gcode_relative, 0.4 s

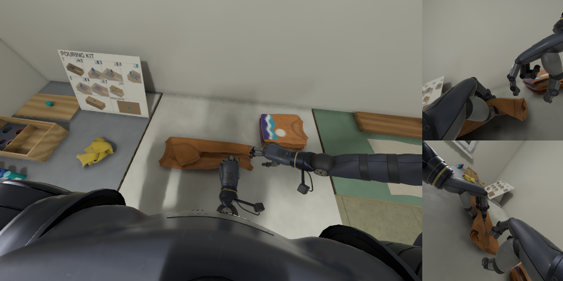R 375 -161 66, 14 34 -93, 36 86 37, 51, tips 15 14 125, 24 80 126, 6 80 126, -10 40 66, -21 39 59. L 355 -68 66, 72 -20 -66, -69 -24 -68, 0, tips 15 -37 126, 21 -53 126, 4 -50 126, -13 -47 122, -27 -49 109. Base. Head 8 60. Camera 117 10 638, 49 7 -87, 14 -99 0

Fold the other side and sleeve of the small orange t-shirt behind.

T1 G91 G1 X0.0 Y0.0 Z0.0 A-0.1 B-0.1 C0.1 S56.4
T2 G91 G1 X0.4 Y0.3 Z1.7 A0.0 B0.0 C0.0 S0.1
